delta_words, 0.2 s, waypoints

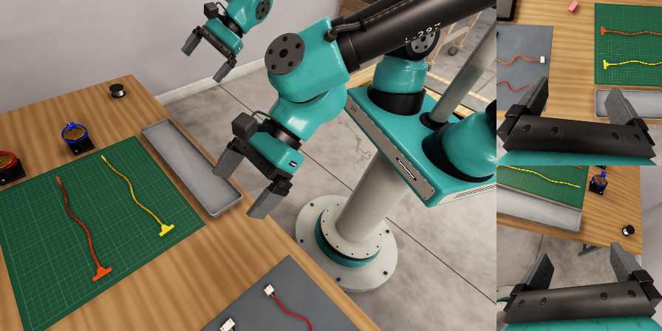R -92 353 649, -62 65 -44, -77 -38 51, 94. L 10 356 262, -54 71 -46, -56 11 82, 94. Camera 1351, 5 75 66, 100 -6 0

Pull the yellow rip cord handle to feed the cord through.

R left 76 down 13 near 49 tipnear 2 cw 10 tipright 7 L left 83 down 40 near 7 tipaway 7 ccw 8 tipright 4
